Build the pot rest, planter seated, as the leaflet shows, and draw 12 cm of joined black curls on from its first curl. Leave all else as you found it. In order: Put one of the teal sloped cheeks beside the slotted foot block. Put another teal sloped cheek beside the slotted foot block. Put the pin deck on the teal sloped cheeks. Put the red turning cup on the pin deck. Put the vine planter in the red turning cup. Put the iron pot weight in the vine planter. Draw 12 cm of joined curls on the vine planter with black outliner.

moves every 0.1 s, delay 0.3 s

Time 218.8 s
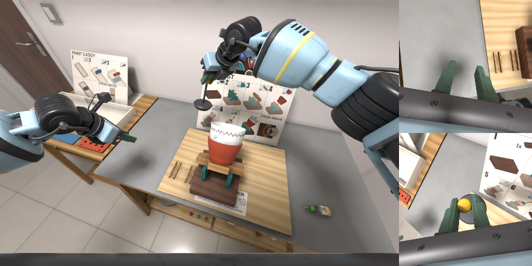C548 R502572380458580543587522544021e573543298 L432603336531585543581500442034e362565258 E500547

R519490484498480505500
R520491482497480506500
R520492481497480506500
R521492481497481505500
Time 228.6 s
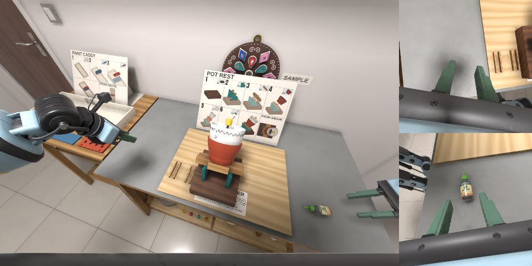C547 R618631286424565511515501599046e641550221 L432603336531585543581500442034e362565258 E500547

hold
hold
R493506501500501500500
R486513502500503500500
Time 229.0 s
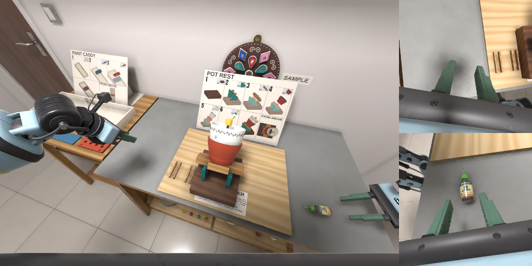C547 R615634286424564512515500599046e641551221 L432603336531585543581500442034e362565258 E500547

R481517502
R480518503500501500500
R482516503
R485512502
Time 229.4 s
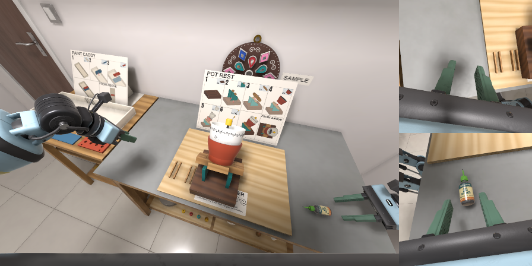C547 R610639287424564513518500598046e641553222 L433603336531585543581500442034e362565258 E500547

R488509502
R491508502
R495505501
hold
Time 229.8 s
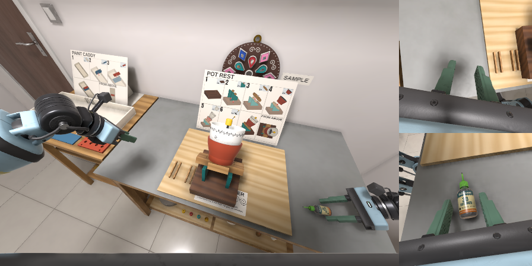C547 R604644288424564514518500598046e641557223 L433603336531585543581500442034e362565258 E500547

hold
R500500500500501500482
hold
hold
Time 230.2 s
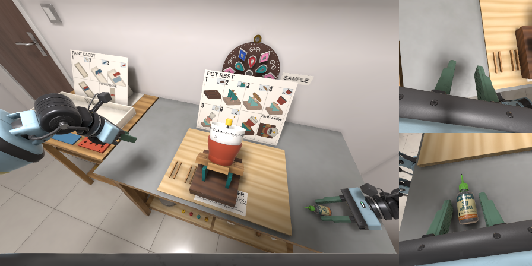C547 R602646288425564514518500598046e640559224 L433603336531585543581500442034e362565258 E500547

hold
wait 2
R500487500
R499474501
R493465505499503500500
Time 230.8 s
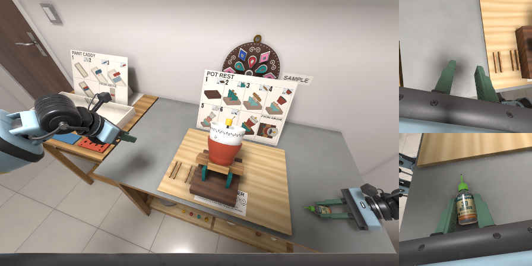C547 R602646288425564514519500598029e640559224 L433603336531585543581500442034e362565258 E500547

R485462509497507500500
R477461514495511500500
R470462518493515500500
R467462520493516501500e500489494
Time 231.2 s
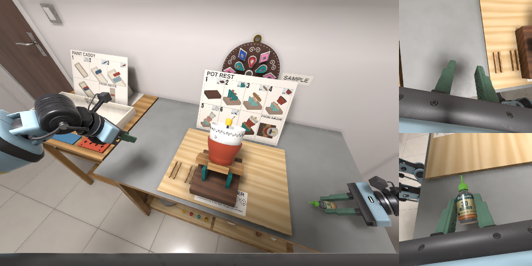C547 R598632290426565517524502597029e641549221 L432603336531585543581500442034e362565258 E500547

R467463520493516501500
R468463520493516501500
R468465518493516501500
R469466518494516500500
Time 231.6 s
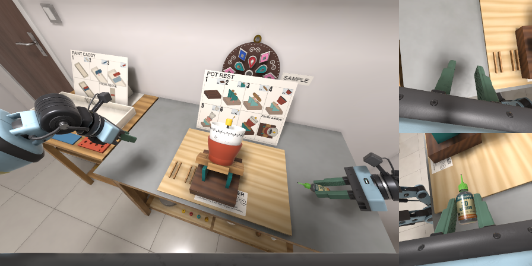C547 R585615299430567527546512588029e641543218 L433603336531585543581500442034e362565258 E500547

R470467517494515500500
R471469515493514501500
R471472514493515501500
R470474512493516501500
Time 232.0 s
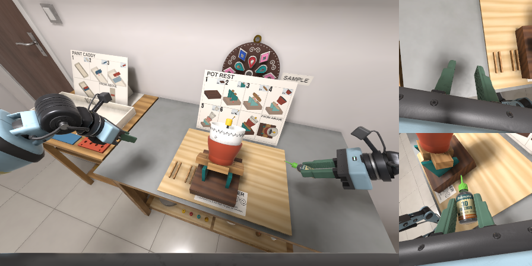C547 R573602305437569535562519576029e641543220 L433603336531585543581500442034e362565258 E500547

R466476508493517501500
R462479505492519500500
R460484500492520500500
R458488496491521501500
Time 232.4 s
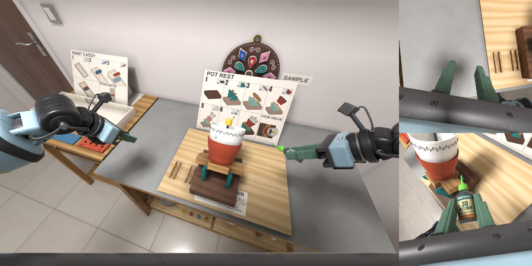C547 R559590311445573541577527557029e640554228 L432603336531585543581500442034e362565258 E500547

R457491492491522501500
R457493490491522500500
R457495489491521500500
R457495489491521501500e443497558
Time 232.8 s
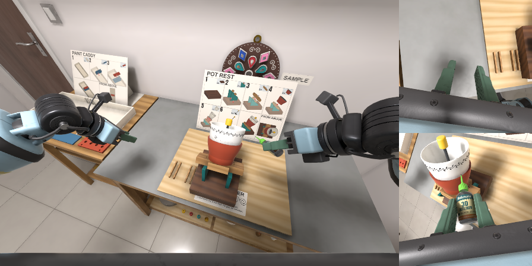C547 R541583310457578546590533527029e630570251 L432603336531585543581500442034e362565258 E500547

R459496490491521501500e447482550
R462498494492520500500e451474541
R468502502494517501500e462476527
R475506510496514501500e473481517
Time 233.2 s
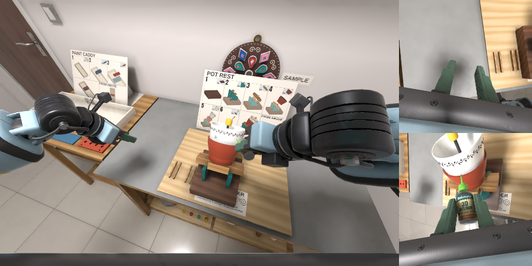C547 R522580305472584546593536492029e608573278 L433603336531585543581500442034e362565258 E500547

R482507514498512501500e482484512
R487506514499510501500e488487508
R493504509500505501500e494492503
hold
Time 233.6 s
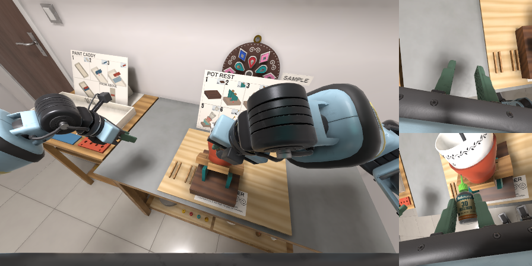C547 R508582308483587546587535465029e588562292 L432603336531585543581500442034e362565258 E500547

R500500500500500501500
hold
R500500500
R500502503e501497500
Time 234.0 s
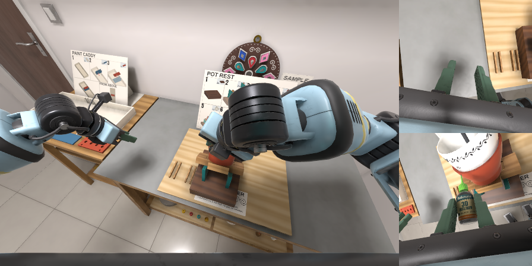C547 R506583311485587546585536461029e587560293 L432603336531585543581500442034e362565258 E500547

R501505505500501500500e502495500
R502506507500502500500e503494499
R501506507e503494499
R501504504500501500500
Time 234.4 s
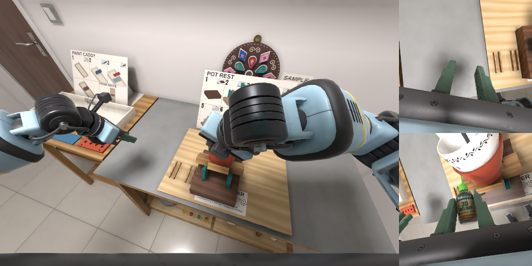C547 R506584311485587546585536460029e587559293 L433603336531585543581500442034e362565258 E500547

hold
hold
hold
R501501502
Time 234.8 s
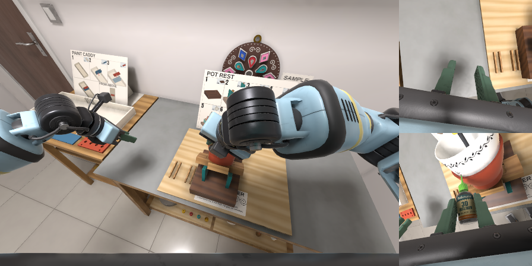C547 R507586314486587547584536459029e589557293 L432603336531585543581500442034e362565258 E500547

R502501503
R502501503
hold
hold
hold
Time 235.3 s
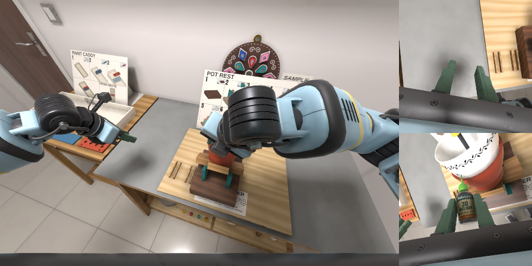C547 R507586314486587547584536459029e589558293 L433603336531585543581500442034e362565258 E500547

R499500500
R497500499
R496500500
R497500501
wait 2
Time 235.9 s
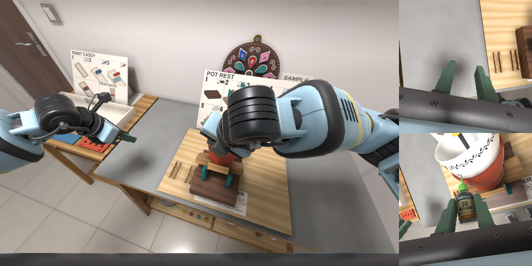C547 R507586314486587547584536459029e589558293 L432603336531585543581500442034e362565258 E500547

hold
R500500500500500500497
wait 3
R500500501
R501501502
R502501502
R502499501
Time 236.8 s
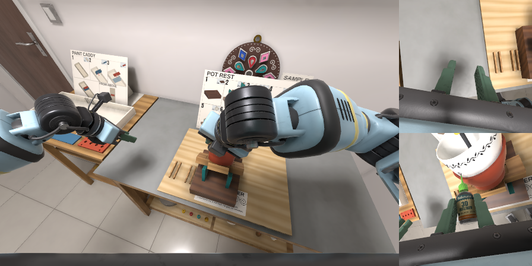C547 R506586315486587547584536459029e588558293 L432603336531585543581500442034e362565258 E500547

R502498500
R502498500
R502498500
R502498500
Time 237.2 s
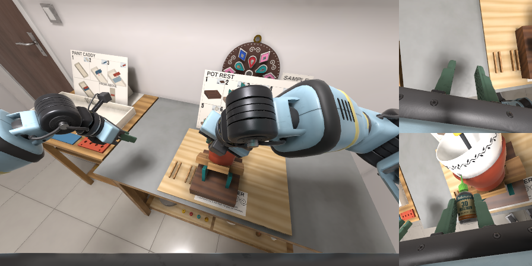C547 R506587315486587546584536459029e589558293 L433603336531585543581500442034e362565258 E500547

R502498500
R503499499
R503500498
R502501498
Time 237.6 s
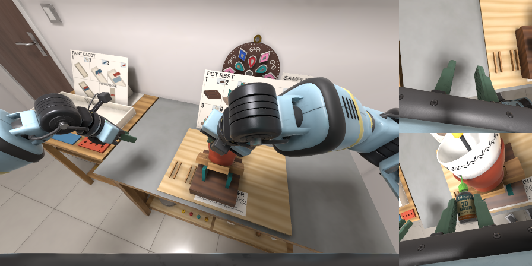C547 R507586315486587547584536459029e590557293 L433603336531585543581500442034e362565258 E500547

R502501499
R501502498
R501502498
R500503499
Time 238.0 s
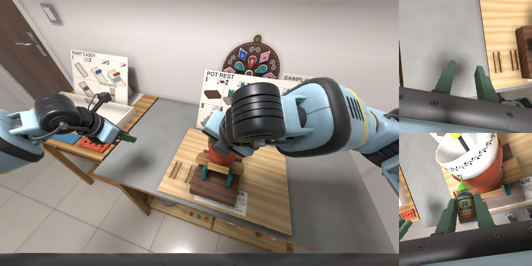C547 R508585315486587547584536459029e590557292 L432603336531585543581500442034e362565258 E500547

R499503500
R498502500
R498502501
hold
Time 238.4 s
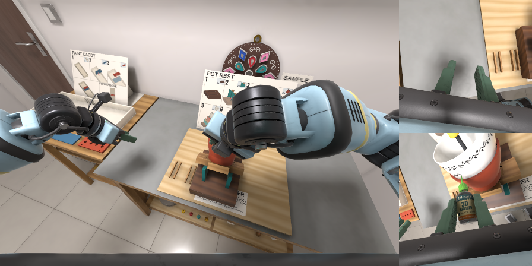C547 R508586314486587547584536459029e590558292 L432603336531585543581500442034e362565258 E500547

R498500501
R498499502
R499499502
R499498502
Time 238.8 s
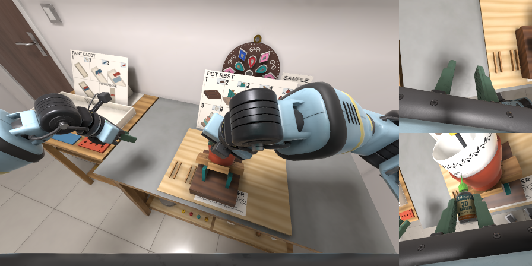C547 R508587314486587547584536459029e590558292 L433603336531585543581500442034e362565258 E500547

R500497502
R501498501
R502499499
R502499498
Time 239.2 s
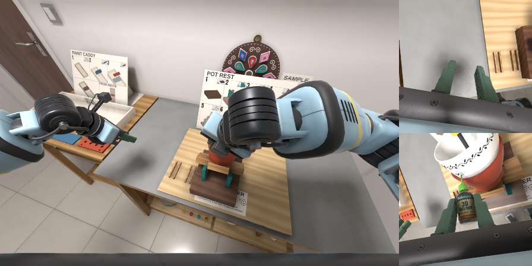C547 R507587315486587547584536459029e589558293 L433603336531585543581500442034e362565258 E500547

R502500499
R501502499
R500502499
R499501500
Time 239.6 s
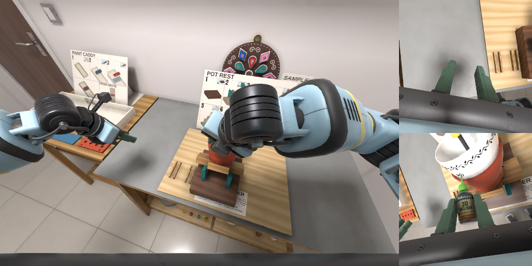C547 R508586315486587547584536459029e590558293 L433603336531585543581500442034e362565258 E500547

R499500500500499499496
R499499498500497499509
R501498497501495500500
R505497497501492500500
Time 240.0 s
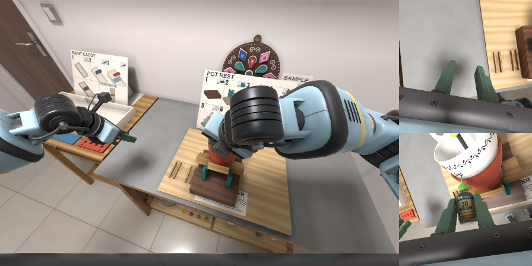C547 R508586314486587547584536459029e590558292 L432603336531585543581500442034e362565258 E500547

R506498498500492499500
hold
R500500500500499500500
hold
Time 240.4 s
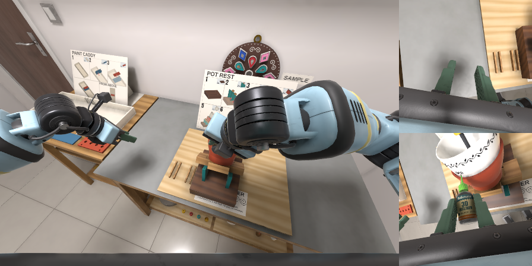C547 R509586313483587546587535466029e592558291 L433603336531585543581500442034e362565258 E500547

hold
R500499500500500500507
hold
hold
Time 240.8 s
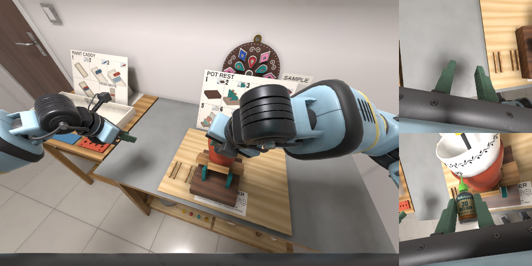C547 R509586313482587545589535469029e594558291 L433603336531585543581500442034e362565258 E500547

hold
R501501501
R502501503
R502502503
R502502500
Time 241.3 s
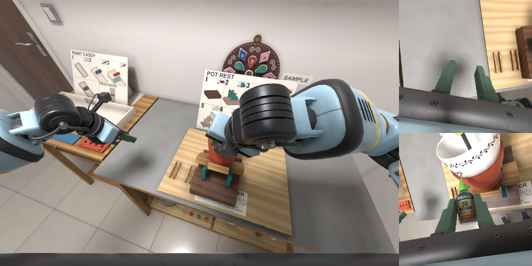C547 R509585313482587545589535469029e593557291 L432603336531585543581500442034e362565258 E500547

R502502498
R501502498
R501502498
R502501498
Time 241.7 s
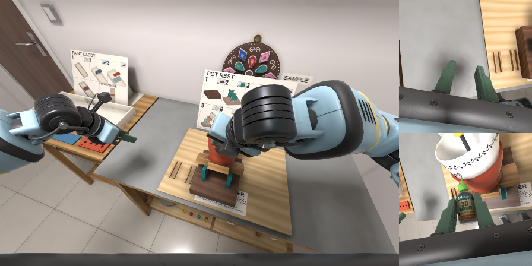C547 R510586314482587545589535469029e594558290 L433603336531585543581500442034e362565258 E500547

R502501499
R502500499
R503499499
R503499500
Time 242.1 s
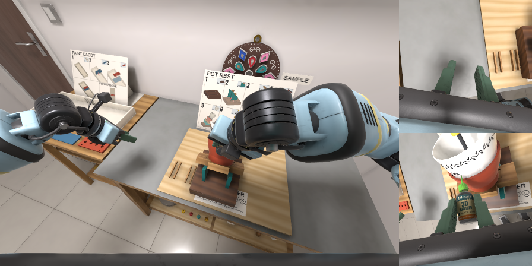C547 R511587313482587545589535469029e595558290 L433603336531585543581500442034e362565258 E500547

R502499500
R502498500
R501497501
R500497502
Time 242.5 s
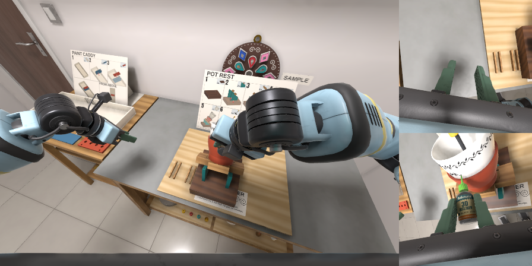C547 R512586312482587545589535469029e596558289 L433603336531585543581500442034e362565258 E500547

hold
R499499502
R499499502
R498499502
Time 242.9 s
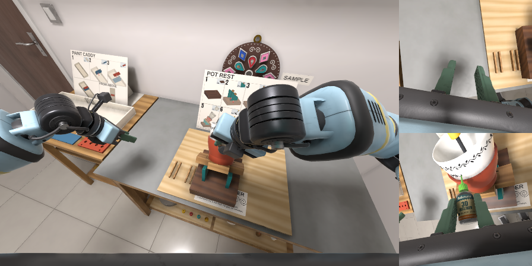C547 R512585313482587545589535469029e596558289 L432603336531585543581500442034e362565258 E500547

R498500501e499496501
R498501500
R498502500
R499503499
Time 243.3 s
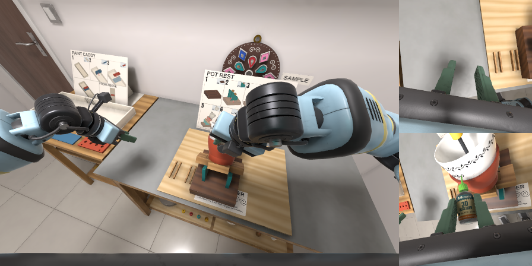C547 R511585314482587545589535469029e596558290 L432603336531585543581500442034e362565258 E500547

R500502499
R501502499
R501501498
R502500499
